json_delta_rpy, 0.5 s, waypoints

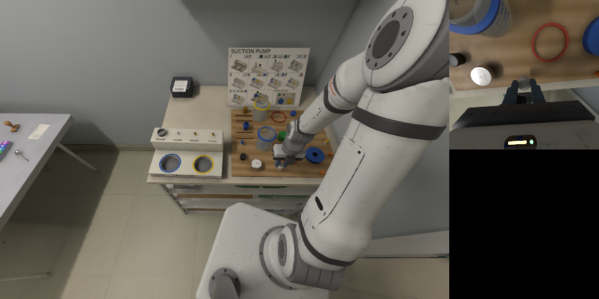R 392 63 68, 0 0 -100, 32 -95 0, 26. Base. Head 20 57. Camera -11 174 718, 51 19 -84, 35 -94 0

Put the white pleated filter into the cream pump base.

{"arm": {"position": {"x": -19.5, "y": 176.5, "z": 68.5}, "rotation": {"roll": -0.3, "pitch": -0.1, "yaw": -0.5}, "grip": 0.00}}
